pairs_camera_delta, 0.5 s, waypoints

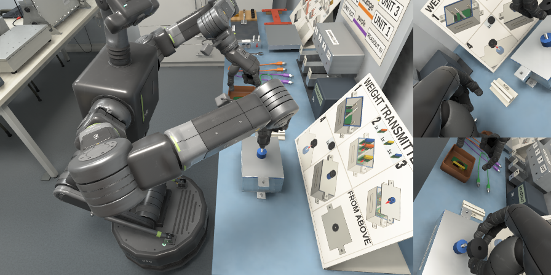R 151 2 689, 6 70 71, 32 -68 66, 26, tips 15 26 124, 24 67 126, 6 66 125, -10 42 56, -22 42 51. L 120 -153 840, 6 70 71, -93 -23 30, 43, tips 15 -7 124, 15 -86 126, 6 -44 74, -10 -40 66, -22 -39 59. Base. Camera 669, -6 -70 -71

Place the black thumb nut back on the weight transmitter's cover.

R: position x=+6 y=+8 z=+38 rotation rx=-0.1 ry=-1.7 rz=-1.7 grip=-15 thumb thumb_x=+1 thumb_y=+18 thumb_z=-5 index index_x=-2 index_y=-10 index_z=-3 middle middle_x=+0 middle_y=-8 middle_z=-3 ring ring_x=+0 ring_y=-1 ring_z=+0 little little_x=+0 little_y=+0 little_z=+0 | L: position x=+0 y=+0 z=+0 rotation rx=-0.1 ry=+0.0 rz=+0.0 grip=+1 thumb thumb_x=+0 thumb_y=+0 thumb_z=+0 index index_x=+0 index_y=-1 index_z=+0 middle middle_x=+0 middle_y=+0 middle_z=+0 ring ring_x=+0 ring_y=+0 ring_z=+0 little little_x=+1 little_y=+0 little_z=-1 | base forward=+0 left=+0 turn_left=+0.0
